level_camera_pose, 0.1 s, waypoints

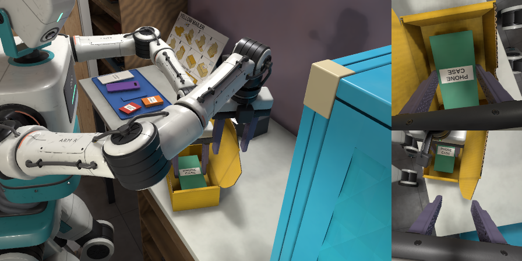R 95 522 701, -7 98 20, 98 3 20, 60. L -1 730 848, 0 100 0, -98 0 -20, 75. Base. Camera 780, 1 56 83, 100 -2 0
R524631425493598520598503520060 L500683462500600500402500480075 B500500500

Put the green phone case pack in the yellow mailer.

R524631425494598519598502519060 L500690462500600500402500481065
